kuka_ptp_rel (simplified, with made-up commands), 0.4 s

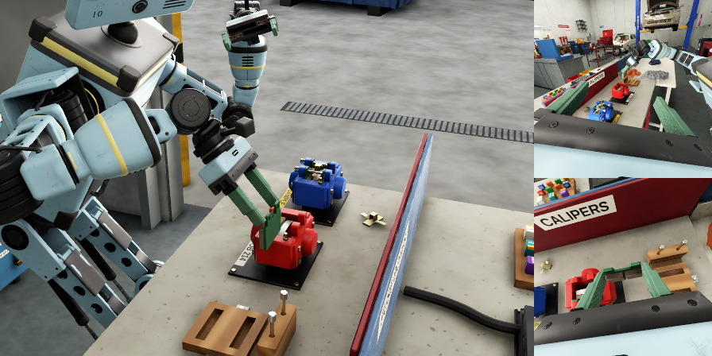R joints 134 83 -88 119 -111 76 48, 524 -457 1058, 65 -14 -75, -21 -98 1, 60. L joints 75 15 5 132 -88 88 -18, 405 115 1206, 22 -97 -7, -94 -19 -30, 110. Torso joints 383. Base. Camera 654 -1344 1573, -13 88 -45, 99 14 0

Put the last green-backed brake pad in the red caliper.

R: PTP_REL {A1 -2.45, A2 -11.34, A3 1.77, A4 3.07, A5 -3.71, A6 5.50, A7 13.06}
R: GRIP(49.6)
L: PTP_REL {A1 0.02, A2 -0.01, A3 -0.04, A4 0.07, A5 -0.04, A6 -0.01, A7 0.07}
